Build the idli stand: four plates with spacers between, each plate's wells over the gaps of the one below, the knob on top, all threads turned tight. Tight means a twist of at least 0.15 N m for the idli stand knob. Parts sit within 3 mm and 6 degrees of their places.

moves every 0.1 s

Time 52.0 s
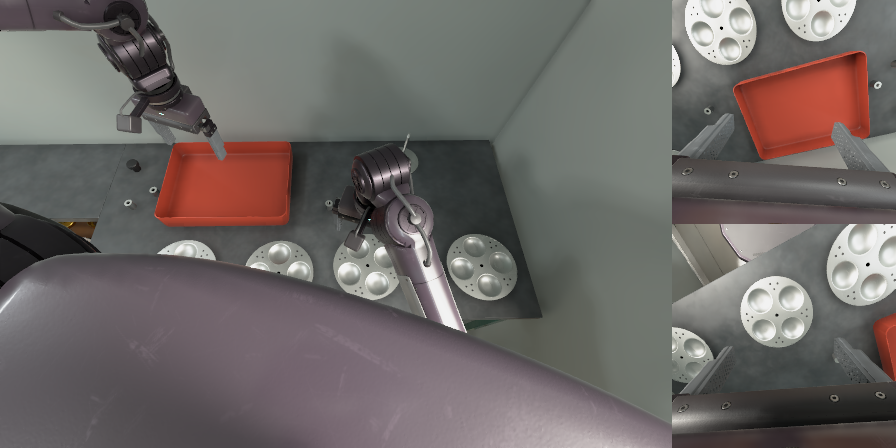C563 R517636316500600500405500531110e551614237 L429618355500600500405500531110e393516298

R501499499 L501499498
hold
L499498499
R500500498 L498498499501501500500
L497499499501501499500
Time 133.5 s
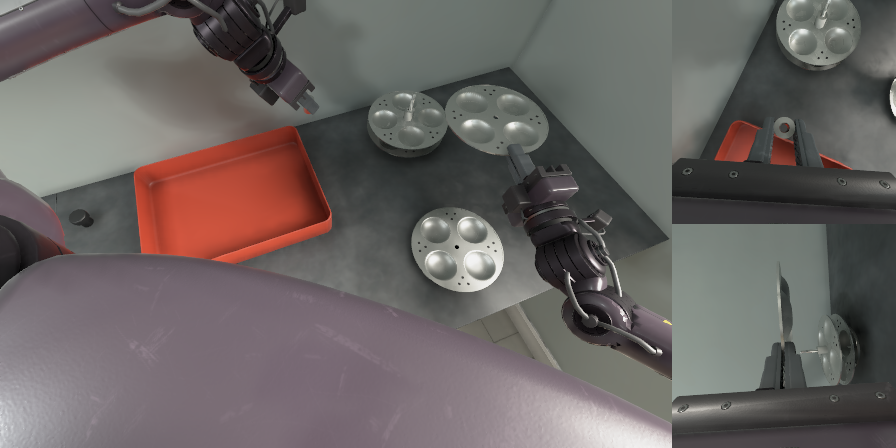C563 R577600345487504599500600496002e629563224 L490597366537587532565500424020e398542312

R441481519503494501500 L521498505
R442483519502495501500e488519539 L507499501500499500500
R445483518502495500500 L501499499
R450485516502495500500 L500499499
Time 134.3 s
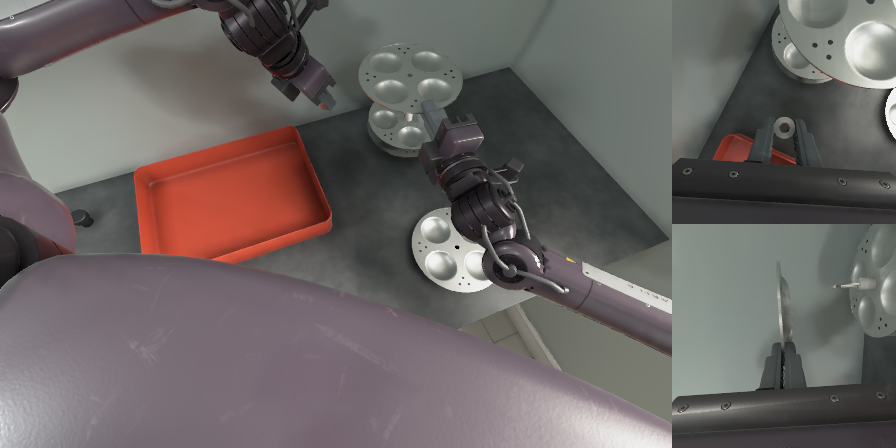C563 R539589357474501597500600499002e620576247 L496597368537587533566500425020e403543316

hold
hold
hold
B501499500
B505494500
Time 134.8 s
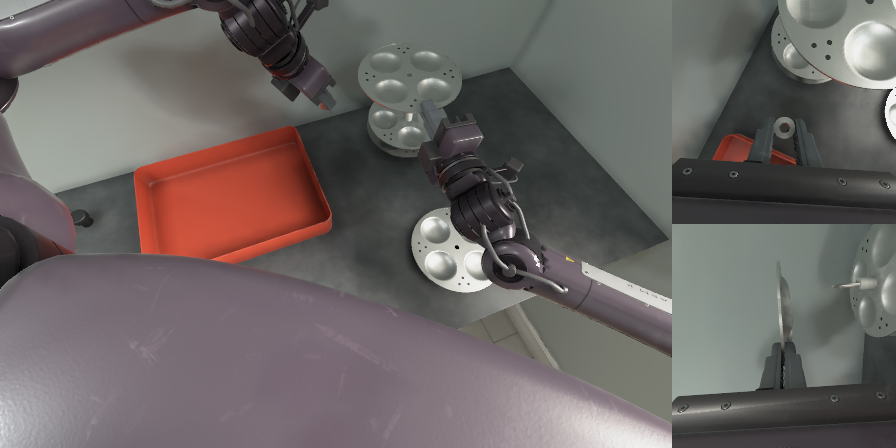C563 R540589357474501597500600499002e620576247 L496597368537587533566499425020e403543316

B514484500
B523473500
R506501501 B531463500
B536458500
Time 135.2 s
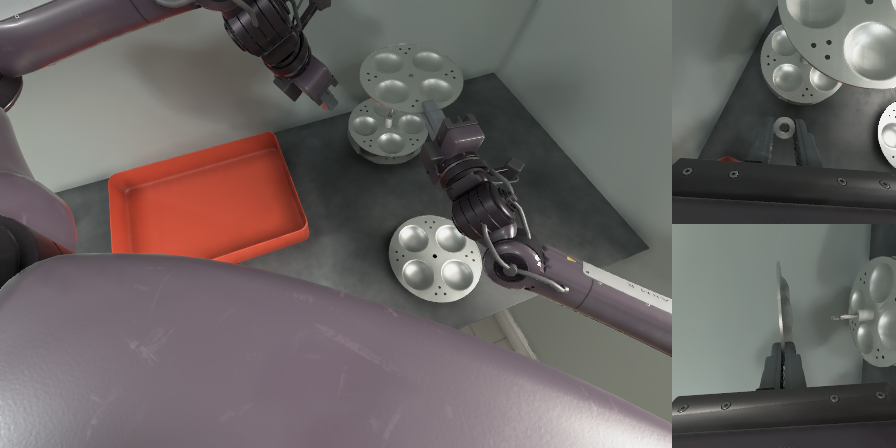C563 R541589357475501597500600499002e618576246 L497597368537587533566499425020e402543315

B537456500
R498498498501500500500 B535458500
B531463500
B524472500
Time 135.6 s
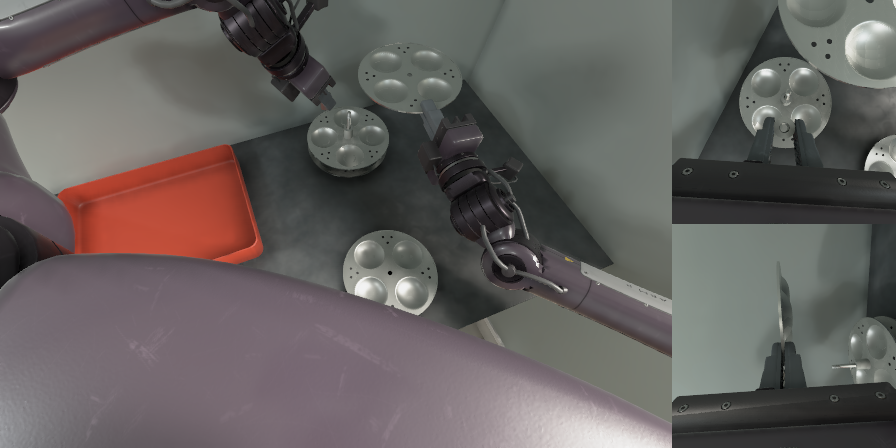C563 R539589357474500597500600500002e616576246 L496597368537587533566500425020e400543314

B515482500
B506493500
hold
hold
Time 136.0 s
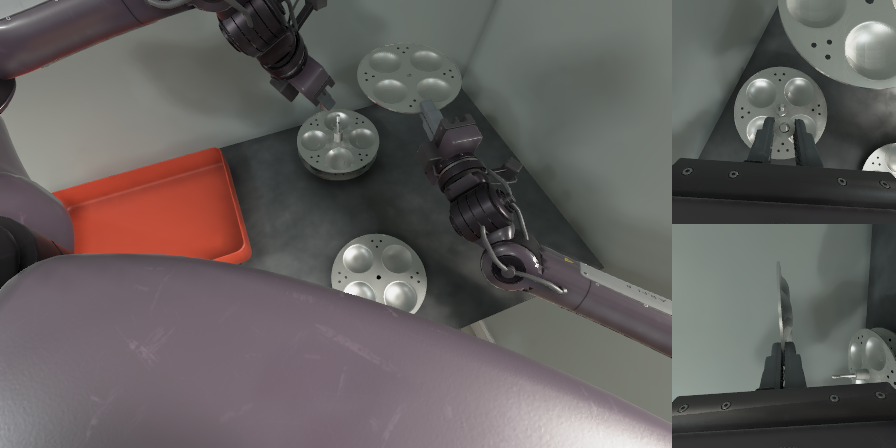C563 R539589357474500597500600500002e619576247 L496597367537587533566500425020e403543315

hold
hold
hold
hold
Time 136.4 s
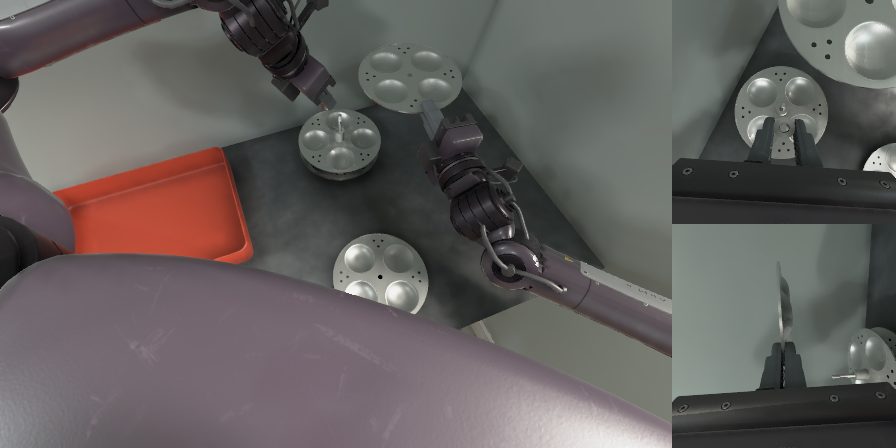C563 R540589357475501597500600499002e619576247 L496597368537587533566499425020e403543316

hold
hold
hold
R500507499 L501499498500495500500
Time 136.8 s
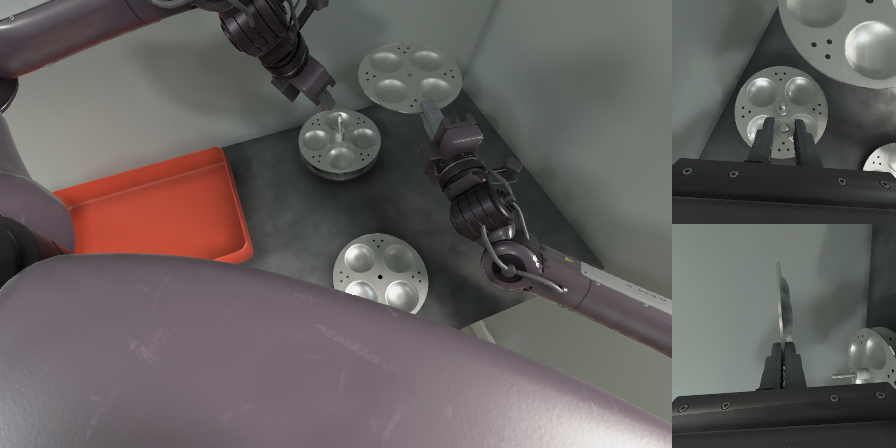C563 R540589357475500597500600500002e620576248 L496597368537587533567499426020e403543316

R500517499 L502499497500490500500
R500528499 L503499496501486500500
R501533499 L502499495501484500500
R500530499 L502499496501487500500
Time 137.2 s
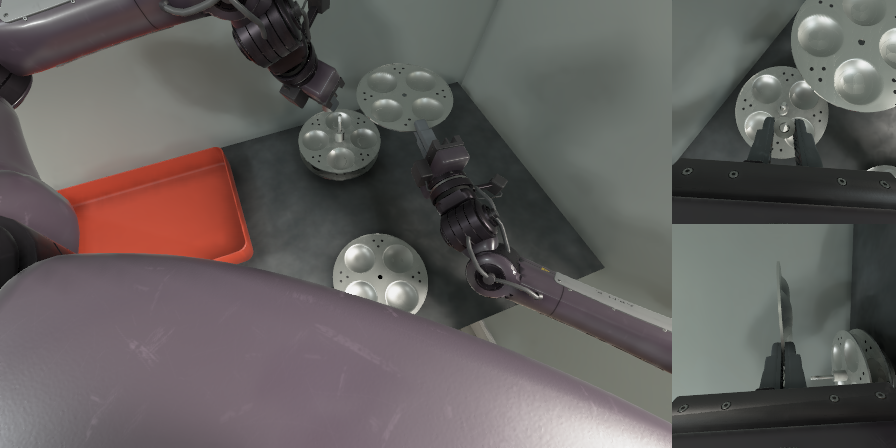C563 R539602357474500597500600500002e616581247 L497597366530586541581500442020e406543318

R500521499 L501499497500493501500e508495506
R500509499 L500499498500497501500
R500502498
hold
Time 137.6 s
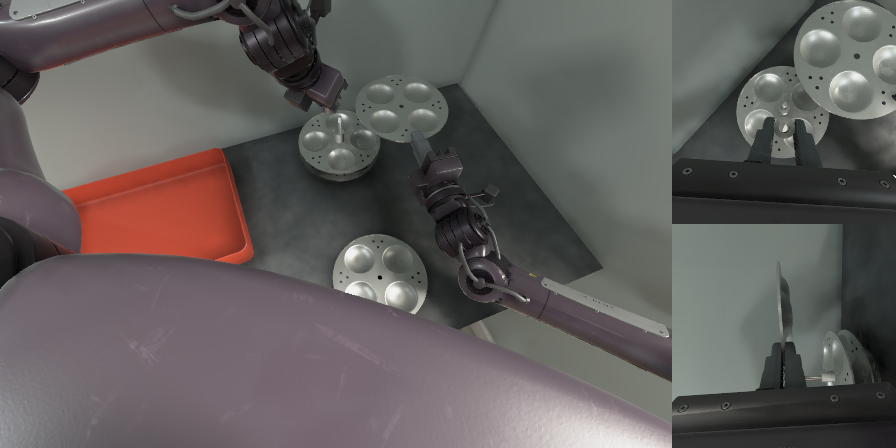C563 R539607357474500597500600500002e615583247 L497598366527587542584500445020e408542319

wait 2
R500498499501500500500
R497498499
R491499499
R481499498
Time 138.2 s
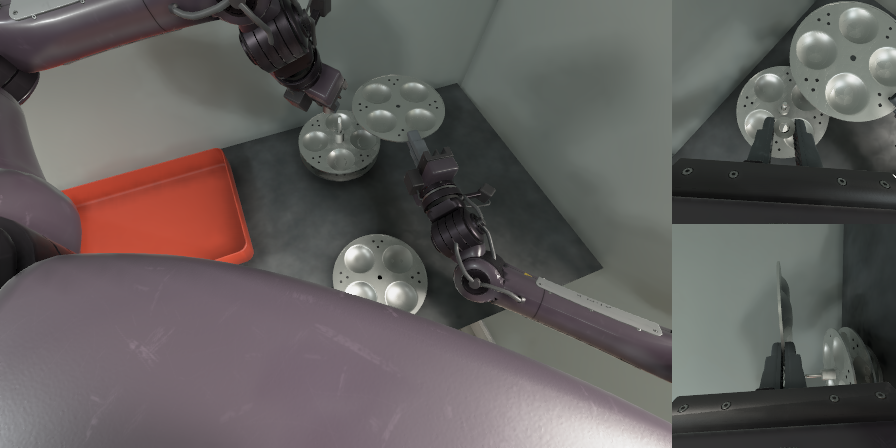C563 R536607357475500597500600500002e614584248 L497598366527587542584500445020e408542319

R470499497501501500500e484514515
R463499496
R459499496
R459499496
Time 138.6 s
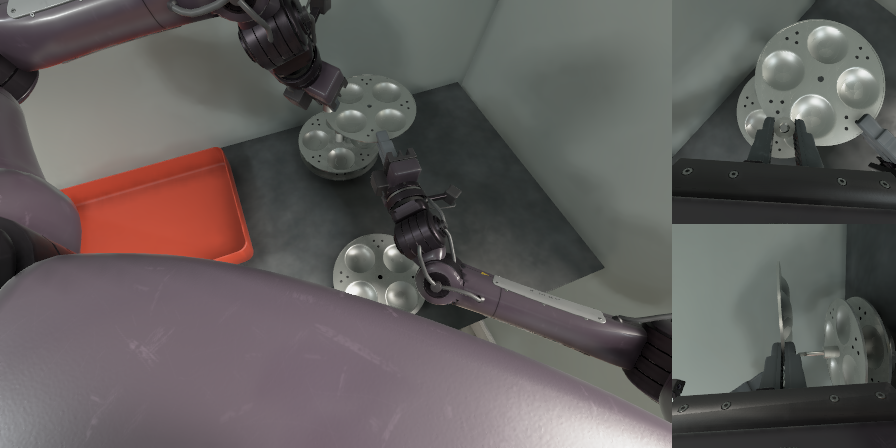C563 R520606356475500597500600500002e605590254 L497597366527587542584500445020e408542319

R462500496
R469502496
R480504497e483507509
R489506498
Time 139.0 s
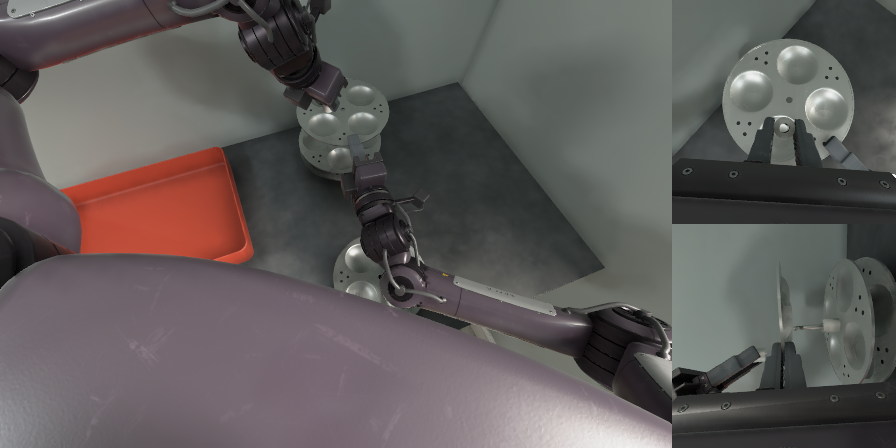C563 R508608355476500597500600500002e594596258 L497597366527587542584500445020e408542319

R496505499
R499502498
hold
hold
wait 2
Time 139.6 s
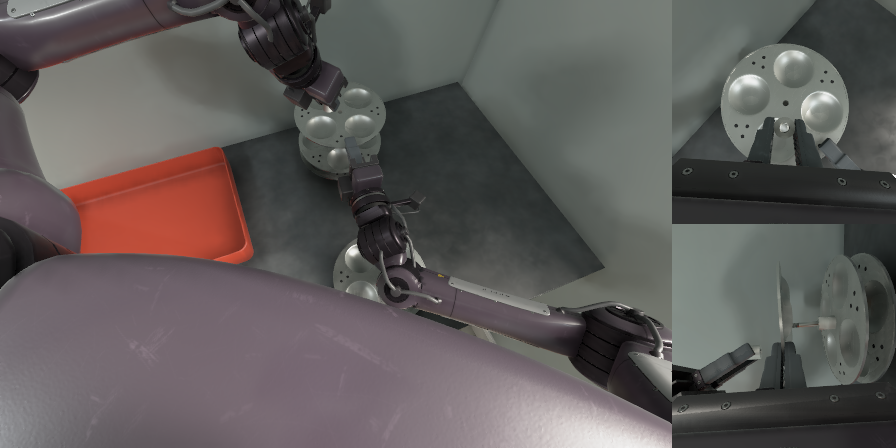C563 R507609354475500597500600500002e593597259 L497597366527587542584500445020e408542319

hold
R502499499
hold
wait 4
R500500498
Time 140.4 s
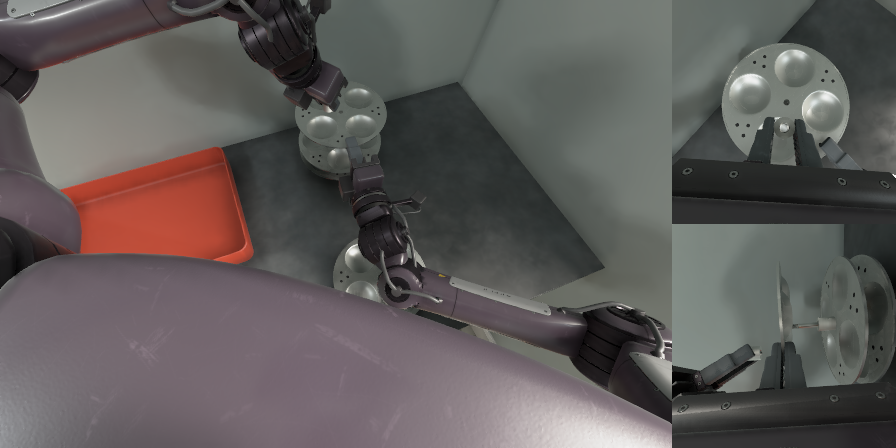C563 R508609355475500597500600500002e593597259 L497597366527587542584500445020e408542319

R500502498
R500504499501499500500
R501505499
R501505499
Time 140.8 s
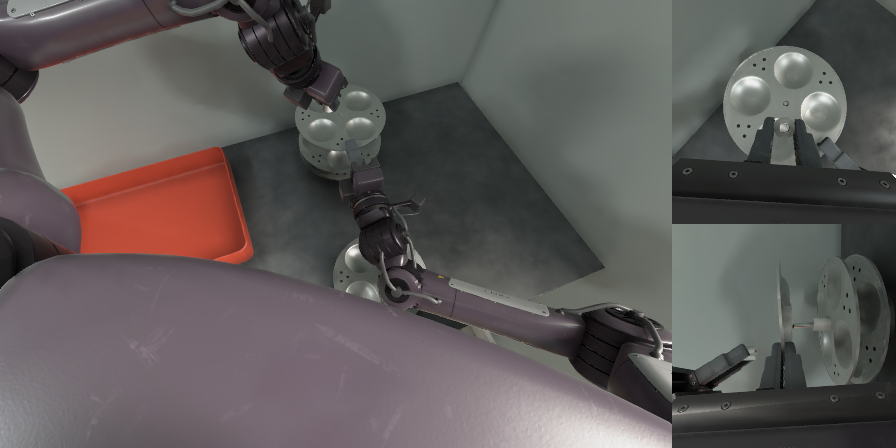C563 R508612355474500597500600501002e593597258 L497597366527587542584500445020e408542319

R500504498
R500502498
hold
hold
hold
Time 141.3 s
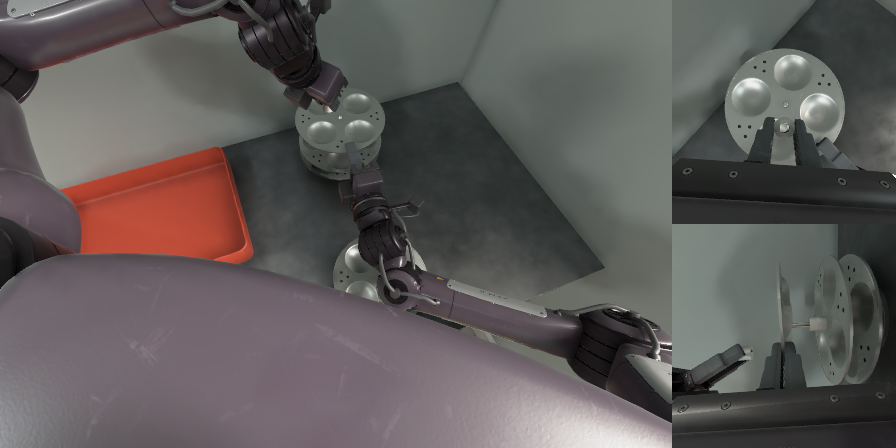C563 R508613354475500597500600501002e592597258 L497597366527587542584500445020e408542319

R501501499500500501500 L502501500
R501505499499500500500 L504502502
R501509499 L506504505
R500512499499500500500 L508506508e508500505
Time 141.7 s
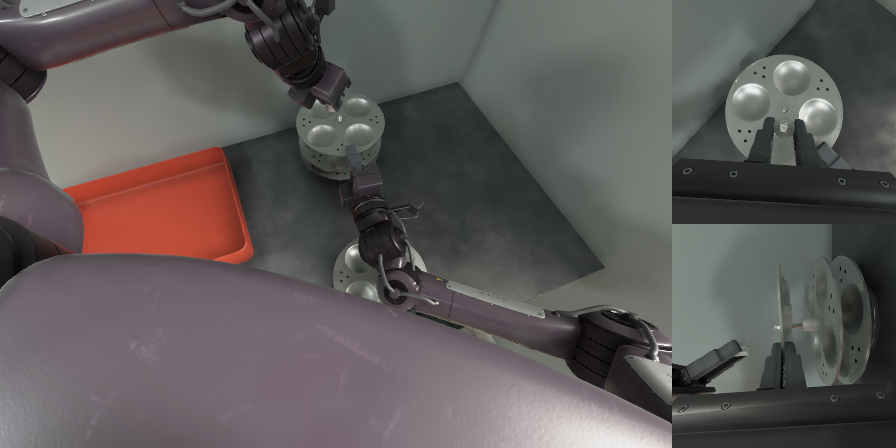C563 R508617355474501597501600499002e592598258 L499599368527587542584500445020e409543320

R500513499499500500500e497501500 L508509509500500499500e508501505
R500512498499500500515 L508510509
R500509498499500500500 L507511507
R500503499 L506511506
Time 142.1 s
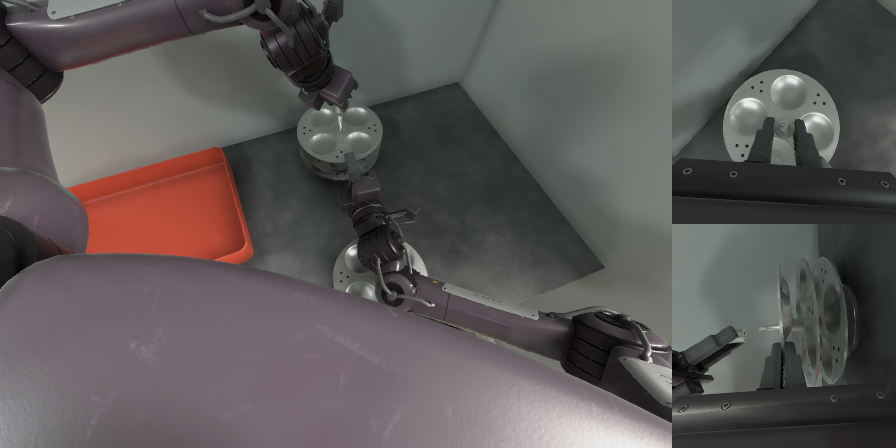C563 R508622354474504597501600497002e591599257 L502604373528587542584500445020e412544322

R501501499 L504511503
R501500499 L503509501
L501505500
L501501499
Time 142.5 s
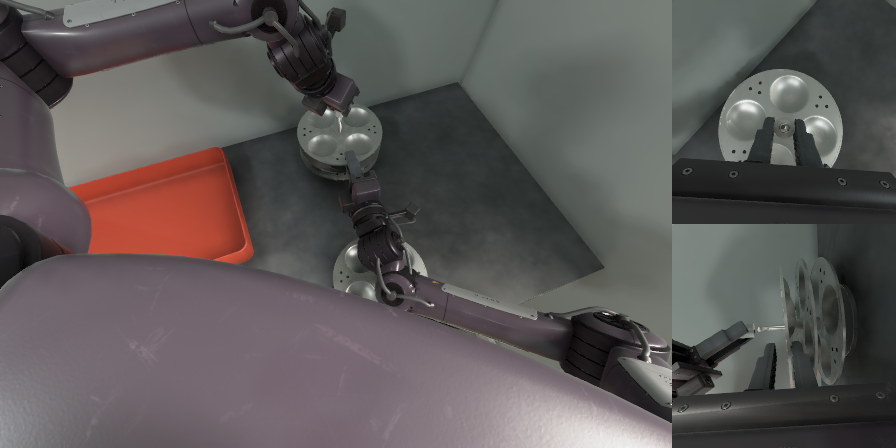C563 R508622355474503597501600497017e591599257 L503608374528586542584500445020e413545323

hold
R501499497
R502499494
R503499490
R504498484
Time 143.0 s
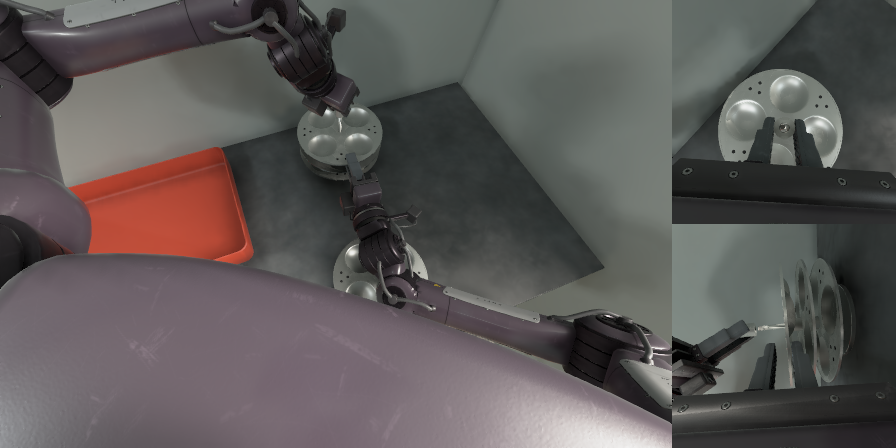C563 R508622352474503597501600497017e592599256 L503608374528586542584500445020e413546323

R505498480
R505498480
R504499483
R503499489
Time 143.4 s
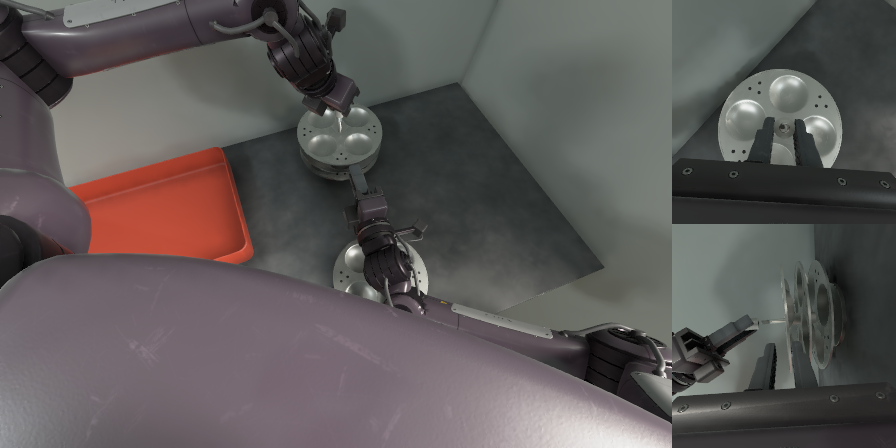C563 R510621345474503597501600497017e595599252 L503608374528586542584500445020e413546323

R501499494
hold
hold
R501499499
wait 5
L501498499
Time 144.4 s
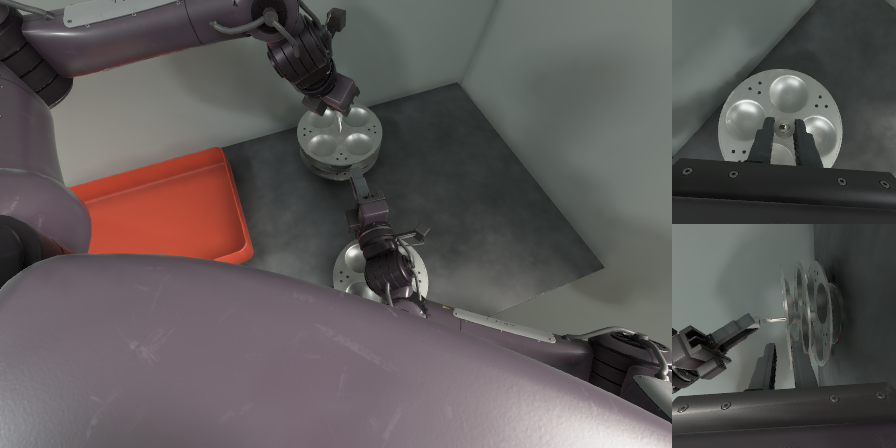C563 R511621343474503597501600497017e596599251 L503608374528586542584500445020e413546323

hold
hold
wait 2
L500500499
L500501499
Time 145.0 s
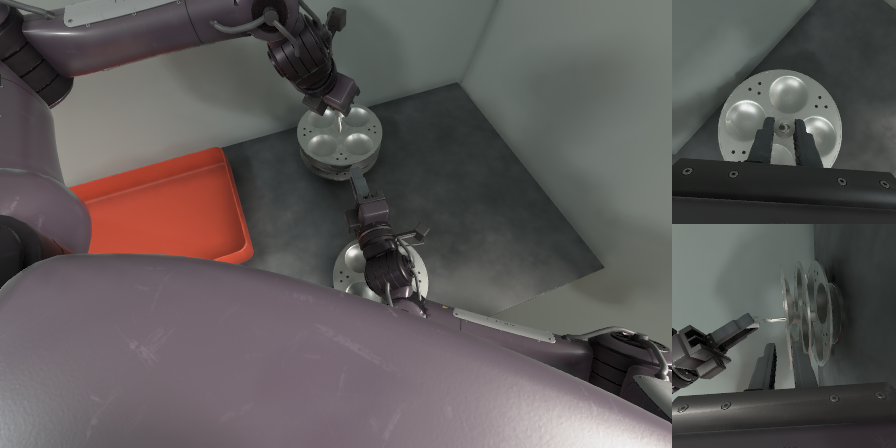C563 R511621343474503597501600497017e595599251 L503608374528586542584500445020e414545323

L500503499
L500505499
L500506499
L500505499
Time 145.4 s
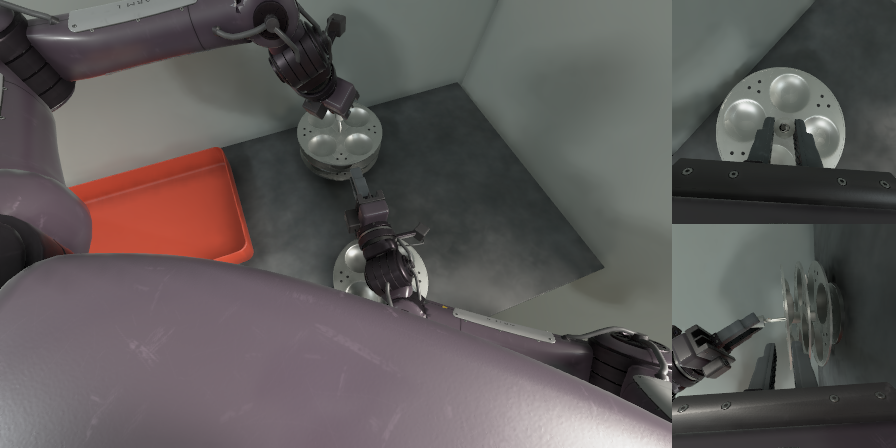C563 R511621343474503597501600497017e595599251 L503610374528587542584500445020e413546323

L500504499
L500503499
hold
hold
hold
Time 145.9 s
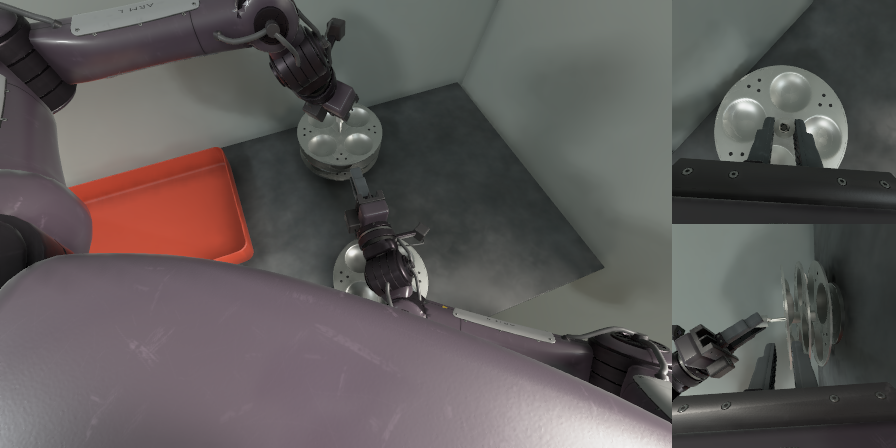C563 R511621343474503597501600497017e595599251 L503612374528586542584500445020e413547322

R505498492499497499540 L500502498
R512497484498493498540 L500506498
R522497473496487497540e546468486 L501511498
R529495463495482496540e557452477 L501515498
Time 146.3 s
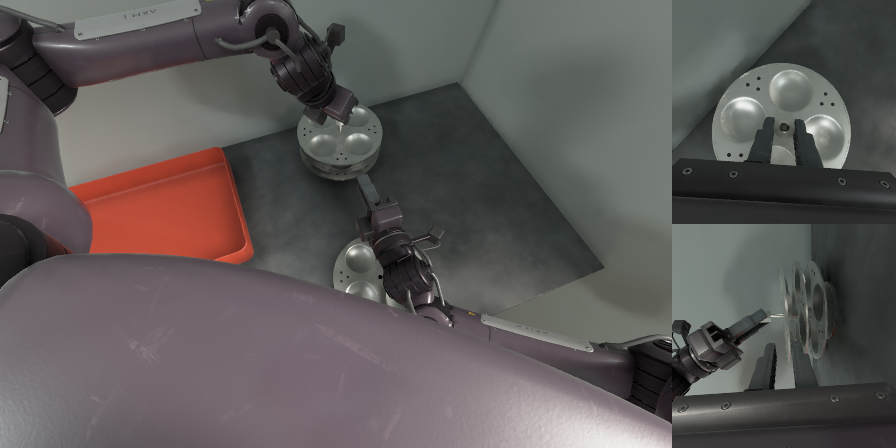C563 R516620337464507593504600494017e607592247 L503614374528586542584500445020e413548322

R535494457494479495540e557441465 L500514498
R536493453494478495540e549436456 L500511498500500500517
R537493451494477495540 L500507499
R537493451494476495528 L500504499
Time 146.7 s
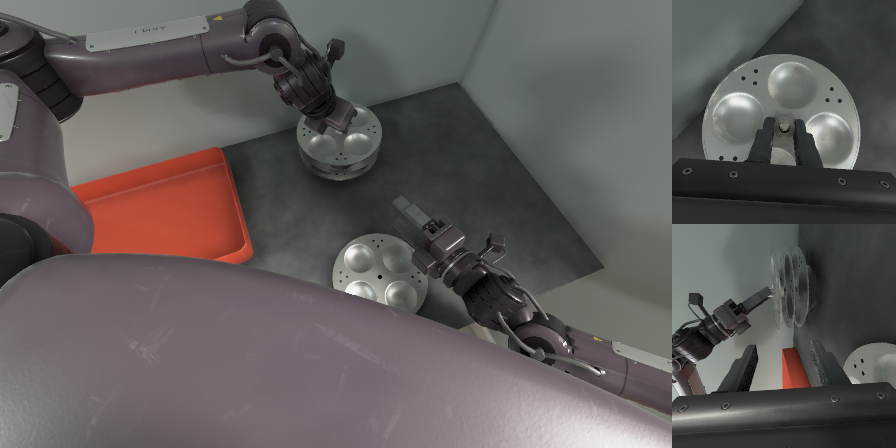C563 R532618318438519576515598488067e628565229 L503620374528586542584500445020e413550322

R538494451495476495500
R538494451495476496500
R538493451495476496500
R536494454495477497500 L499499499
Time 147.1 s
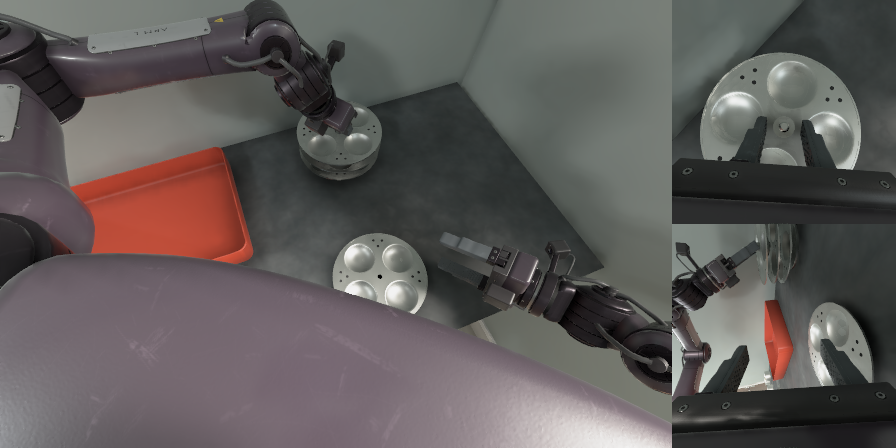C563 R549615297418529549526596488080e631546206 L503620374528587542584500445037e413551322

R529495464496482498500 L499498499
R521496475498487498500 L498495498
R511497486499492499500 L497489496
R504498494 L496482494
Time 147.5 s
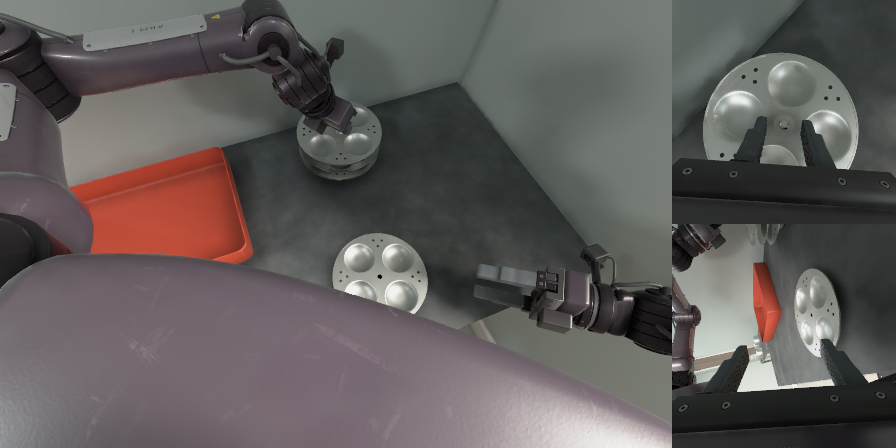C563 R559613285410533530531595490080e629542200 L502618373528587542584500445037e412550322

L494475492
L492472491500500500522
L485475489499500501500
R499500500 L477482487498500501500
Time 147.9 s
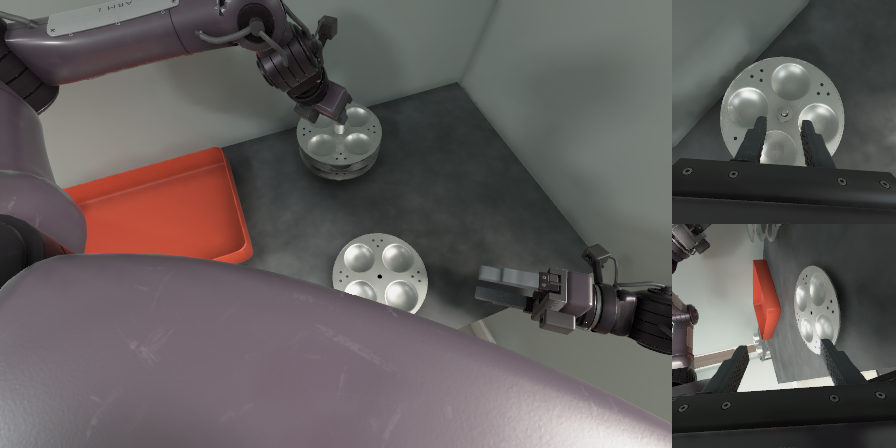C563 R559613285410532530531595490080e629542200 L498607370527587541584500445041e408546320

L463491485497500501500
L451499483497500502500
L443504480496500503500
L441506480496500503500
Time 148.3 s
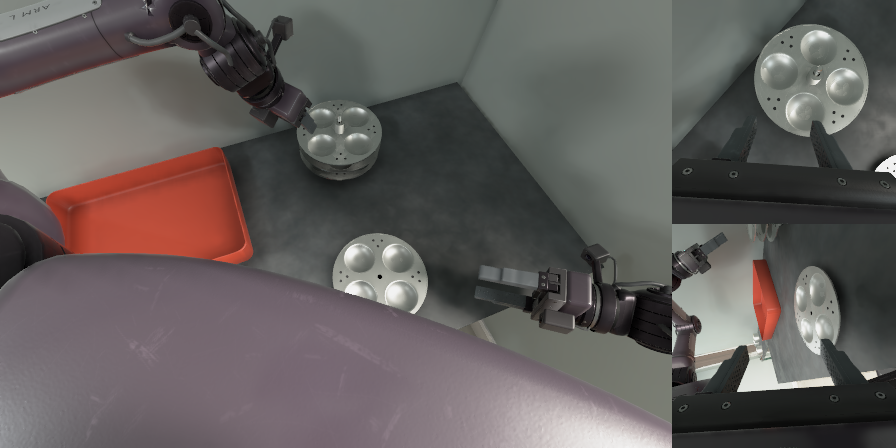C563 R559613285410532530531595490080e629542200 L479606362525589537584500445059e394544307

L440507480496500503500
L440507480496500503500
L440508480495500503500
L441507480495500503500
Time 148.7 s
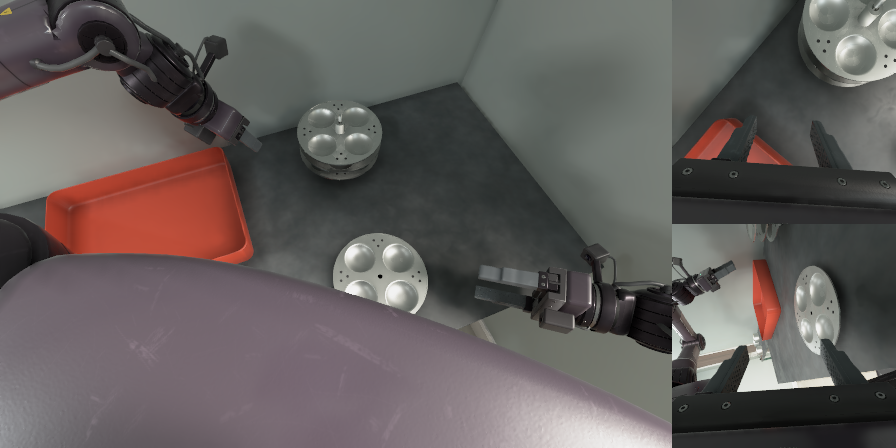C563 R559613286410533530531595490080e629542200 L453609353521593532584500445059e381541285

L441507479496500503500e485494453
L440507479496500503500e490495454
L440507480496500503500e493495457
L440507480496500503500e497494462
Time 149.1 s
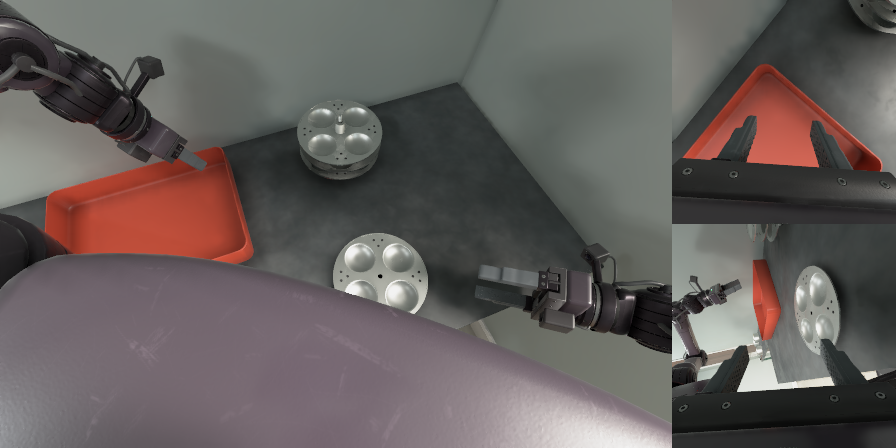C563 R559613286410533530531595490080e629542200 L426612344517595526584500445059e376538264

L440507480495500503500e499493468
L440507480495500503500e500493472
L441506480496500504500e501494476
L441506479496500504500e502492481
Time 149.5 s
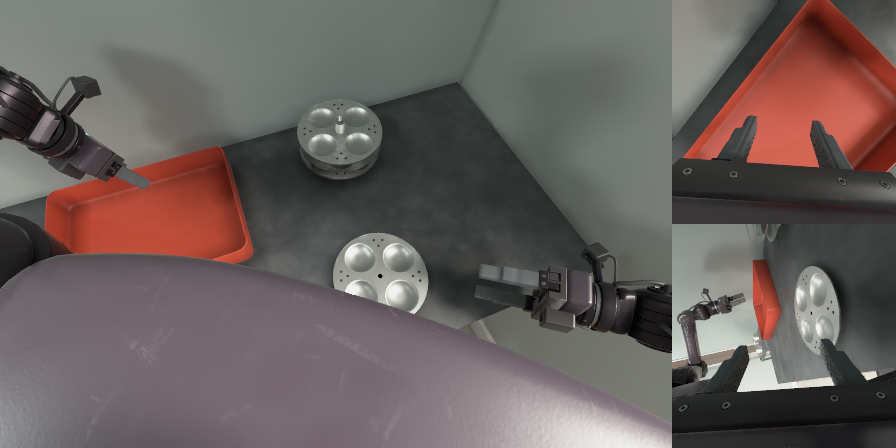C563 R559613286410533530531595490080e630542201 L400616335513597519584500445059e377535251

L441507479496500503500e503491488
L440507480496500503500e503485495
L440506480496500503500e502484498
L440506480496500504500
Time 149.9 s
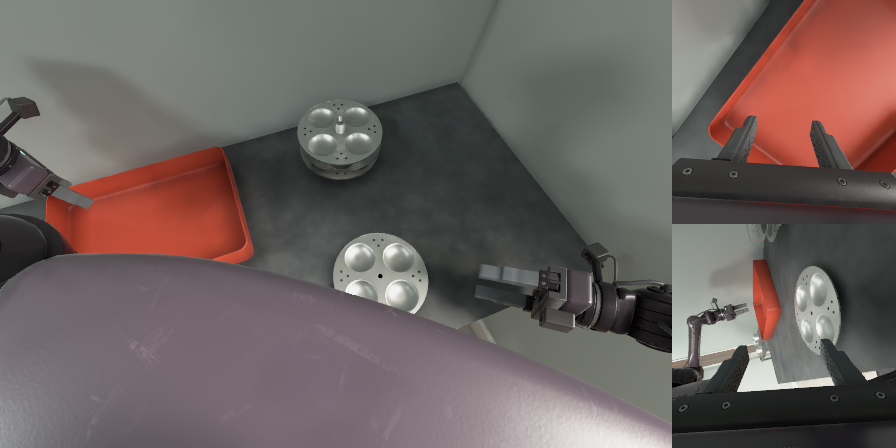C563 R559613286410533530531595490080e630542201 L373619325509599513584499445059e378529247

L441506480496500504500
L441506480496500503500
L441506479496500503500
L442506479496500504500e498503520
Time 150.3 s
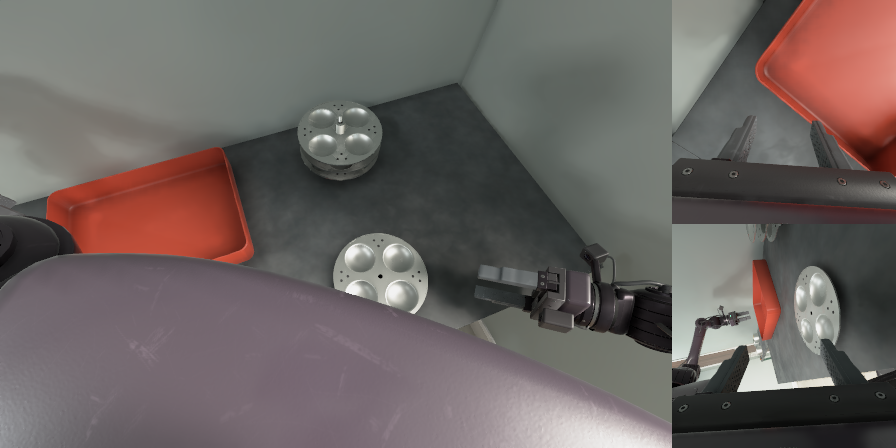C563 R559614286410533530531595490080e630543201 L347622316505600506583499445059e378526251

L444506481496500504500
L449505482496500503500
L462503486
L476501491499499502500
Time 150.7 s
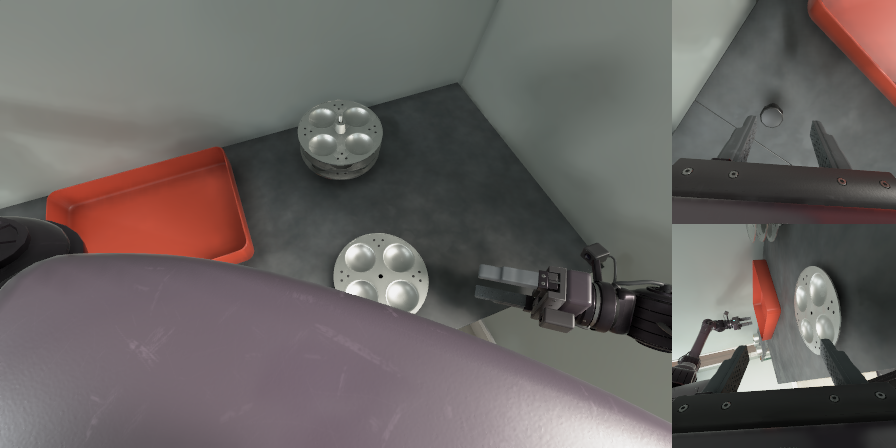C563 R559613286410533530531594490080e630542201 L326625309501600501583499445059e377528262

L489500495
L498499498
hold
hold
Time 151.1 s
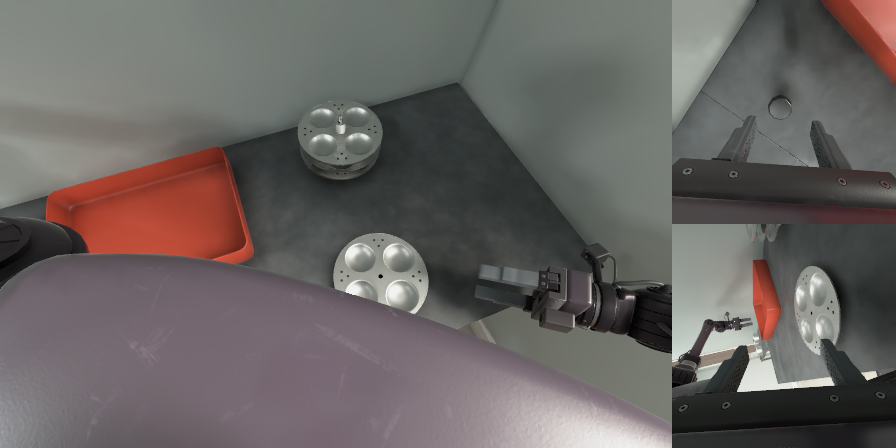C563 R559613286410533530531595490080e630542201 L323625308500600500584500445059e377529263

hold
hold
R499505499500500501500 L500504499500499500500
R498511499501500502500 L499509499500497500500
R496519501502500504500 L499517500500494500500
